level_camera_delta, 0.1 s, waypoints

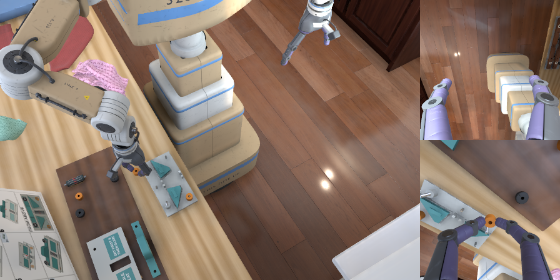R -223 992 477, 0 100 1, -89 -1 46, 14, tips 0 -15 145, 0 15 145. L 263 806 759, 0 100 0, -87 0 -50, 126, tips 0 75 146, 0 -74 147. Base. Camera 1778, -1 86 50, 100 1 0

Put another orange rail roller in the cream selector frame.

R525498487500509500486t500511495i500482493 L500500500500500500500 B500500500
